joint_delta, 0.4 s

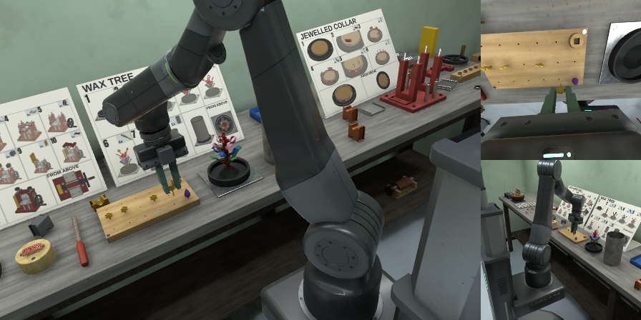R joints -34 28 90 5 68 29, 437 201 74, -14 0 -99, 6 -100 0, 18. Torso joints 336. Base. Camera -280 338 584, 76 -35 -54, -47 -88 -10

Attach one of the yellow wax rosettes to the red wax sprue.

R566367605445393289482 B500500500
